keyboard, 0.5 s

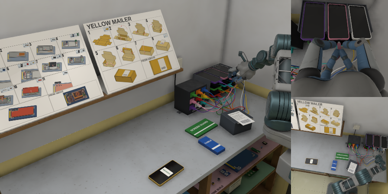R 518 705 1554, -35 70 62, 90 42 4, 16, tips 0 -26 157, 26 0 157, 0 9 156, -9 0 156. Base. Camera 854, -1 47 88, 100 1 0

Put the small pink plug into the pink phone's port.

> a5 w7 x15
